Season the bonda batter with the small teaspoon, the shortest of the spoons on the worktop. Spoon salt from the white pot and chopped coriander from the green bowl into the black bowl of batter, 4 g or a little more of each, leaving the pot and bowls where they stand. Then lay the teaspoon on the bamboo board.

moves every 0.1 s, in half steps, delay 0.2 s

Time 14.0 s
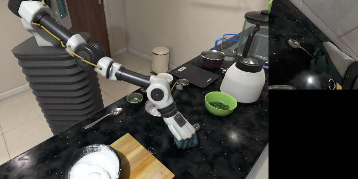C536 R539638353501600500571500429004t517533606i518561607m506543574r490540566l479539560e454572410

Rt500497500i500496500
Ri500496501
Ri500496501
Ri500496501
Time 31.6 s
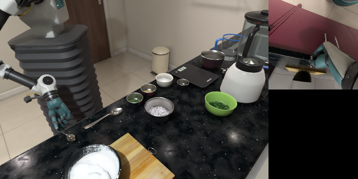C536 R414637375539505408517598513000t515538625i516554626m506544574r490540566l479539559e329568423

Rt501508497i502490496m500500499r500500499
Rt502517493i503483493m501500497r500500497l500500498
Rt503523490i504478489l500500497
Rm500500497r500500497
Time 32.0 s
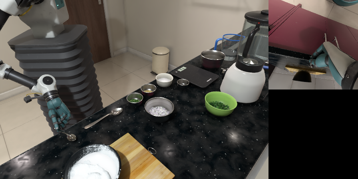C536 R414637375539505408517598513000t515539625i517552626m506544574r490540565l479539559e329568423

R501494501i504478489m500500497r500500497l501500497
R501486501m500500497r500500497
R501474501m500500497r500500497l501501498
R501464501m500500497r500500497l500500498
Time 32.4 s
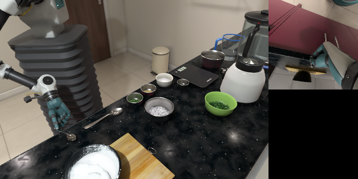C536 R414637375539505408517598513000t515540624i517552625m506544569r490540561l479539555e329567423

R507454498
R514444494m500500497r500501498l500501498
R517450494
R511472497t506522491i503479490m500501498l500501499
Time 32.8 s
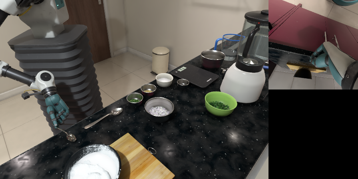C536 R414629374539505408517598513000t513540624i518551625m506544566r490540558l479539553e327564420

Rm500501498r499501499l500501499
hold
hold
R546480507491480495500t507522490r500501499
